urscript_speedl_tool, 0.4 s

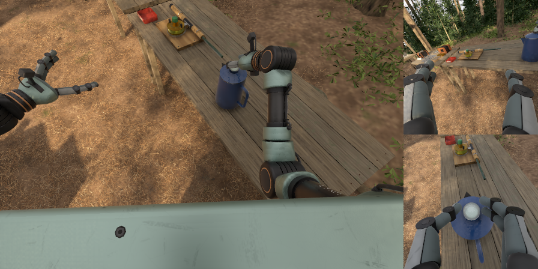R 134 480 570, -30 62 72, 92 0 38, 34, tips 0 -26 145, 12 24 146, -12 28 147. L -409 412 445, 44 18 88, 81 35 -48, 126, tips 0 75 145, 12 -74 147, -12 -74 147. Base. Camera 714, 0 88 47, 100 0 0

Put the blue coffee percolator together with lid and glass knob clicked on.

speedl(in_tool([0.047, 0.018, -0.126, 0.00, 0.00, 0.00]), a=5) # right
rq_move(115) # right
set_thumb([0.000, -0.038, 0.000]) # right
set_index([0.000, 0.040, 0.000]) # right
set_middle([0.000, 0.033, -0.002]) # right
speedl(in_tool([0.000, 0.000, 0.000, 0.00, 0.00, 0.00]), a=5) # left
rq_move(0) # left
set_thumb([0.000, 0.000, 0.000]) # left
set_index([0.000, 0.000, 0.000]) # left
set_middle([0.000, 0.000, 0.000]) # left
set_base([0.000, 0.000, 0.000])
